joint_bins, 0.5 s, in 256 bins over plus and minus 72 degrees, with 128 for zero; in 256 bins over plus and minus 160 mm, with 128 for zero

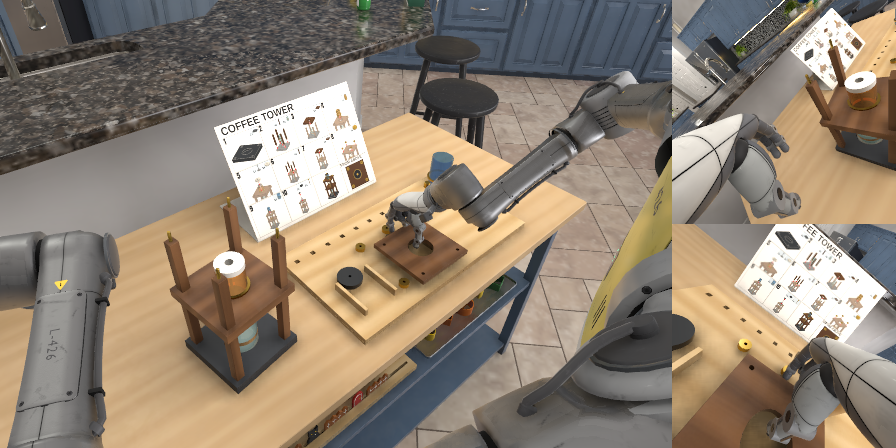R joints 25 66 -74 109 3 -54 99, 530 -368 50, 0 0 -100, 97 -25 0, 41, tips 12 11 134, 16 87 136, 7 47 80, -11 43 71. L joints 47 55 -44 93 70 -58 0, 726 286 262, 0 0 -100, -77 64 0, 60, tips 12 -13 134, 26 -89 135, 7 -89 135, -11 -44 71. Torso joints 862. Base. Camera 186 463 836, 42 -64 -65, -83 -56 2

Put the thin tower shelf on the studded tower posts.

128 128 128 128 128 128 128 82 128 129 128 128 120 128 128 128 128 128 128 128 128 128 128 128 128 128 128 148 128 128 128 128 128 128 128 128 128 128 128 128 128 128 128 128
